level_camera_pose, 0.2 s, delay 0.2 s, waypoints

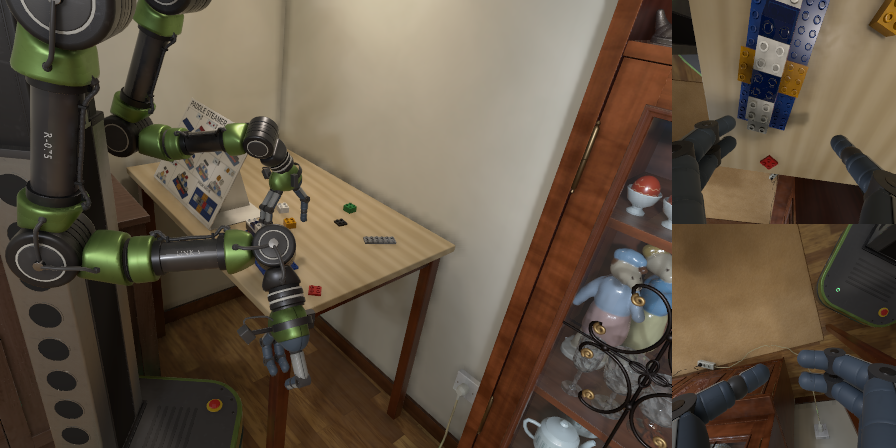R -24 639 582, -1 99 -12, -52 10 85, 25, tips 0 -22 130, 12 20 130, -12 20 130. L -67 585 1056, 8 99 -14, 74 4 67, 98, tips 0 58 145, 12 -57 147, -12 -57 147. Base. Camera 698, 5 48 88, 99 -11 0
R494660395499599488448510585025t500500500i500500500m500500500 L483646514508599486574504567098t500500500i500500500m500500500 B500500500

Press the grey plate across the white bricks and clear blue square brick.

Rt500500499 L501649522508599491554503584063t500481492i500518494m500518493
